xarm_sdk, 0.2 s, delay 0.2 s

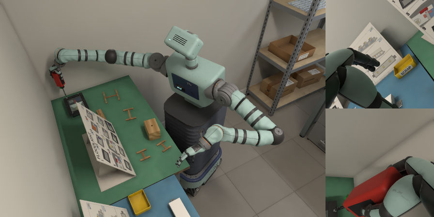R 530 -707 222, 0 1 -100, 42 -91 -1, 36, tips 12 13 104, 17 61 105, 4 62 105. L 463 267 148, 43 -13 -89, -86 23 -45, 81, tips 13 10 103, 18 -89 104, 3 -89 105. Base. Camera 985 637 1165, -51 -48 -71, -66 75 -4
right.set_servo_cartesian([530.2, -706.9, 222.3, -179.3, -0.3, 25.0])
right.set_gripper_position(380)
right.move_thumb(12.2, 13.0, 104.5)
right.move_index(17.4, 61.3, 105.4)
right.move_middle(4.0, 61.9, 104.8)
left.set_servo_cartesian([462.8, 267.3, 148.5, -153.2, -0.5, -105.1])
left.set_gripper_position(850)
left.move_thumb(12.8, 10.3, 103.3)
left.move_index(17.8, -89.0, 104.3)
left.move_middle(3.4, -89.5, 105.3)
base.move(0.0, 0.0, 0.0)

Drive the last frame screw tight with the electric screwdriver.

right.set_servo_cartesian([530.5, -707.1, 217.2, -178.8, -0.3, 24.5])
right.set_gripper_position(221)
right.move_thumb(14.4, 41.7, 96.6)
right.move_index(17.0, 42.8, 100.4)
right.move_middle(4.3, 51.8, 101.9)
left.set_servo_cartesian([463.2, 266.8, 148.6, -153.3, -0.5, -105.1])
left.move_thumb(12.7, 10.2, 103.3)
